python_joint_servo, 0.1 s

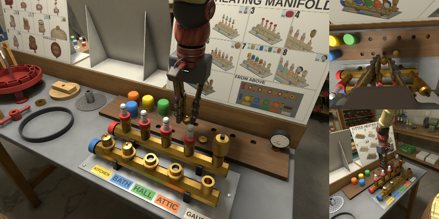R joints 30 24 36 83 0 37 -14, 548 -294 953, 1 0 -100, -27 -96 0, 23. Torso joints 325. Base. Camera 86 -332 1322, 78 17 -60, 21 -98 -2
arm.servo_j([0.518, 0.416, 0.624, 1.452, 0.004, 0.638, -0.250])
arm.gripper.move(0.023)
torso.move(0.325)
base.move(0.000, 0.000, 0.000)

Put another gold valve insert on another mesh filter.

arm.servo_j([0.523, 0.310, 0.610, 1.524, 0.003, 0.696, -0.253])
arm.gripper.move(0.010)
